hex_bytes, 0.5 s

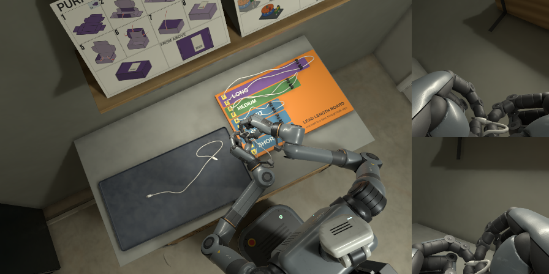R 81 1315 418, -69 72 -11, -56 -43 71, 0, tips 16 32 107, 24 48 108, 6 44 68, -13 40 60. L 73 1326 417, 0 11 99, 98 21 -2, 0, tips 14 -41 105, 25 -54 108, 6 -45 63, -14 -43 56. Base. Camera 1508, -5 96 29, 100 5 0

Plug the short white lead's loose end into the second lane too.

800800800800800800FFF8078147FB80080080080080E7DE7FF80D7E9800800800800800800DB67FB93684D81C6DE85880080989080382687C800800800
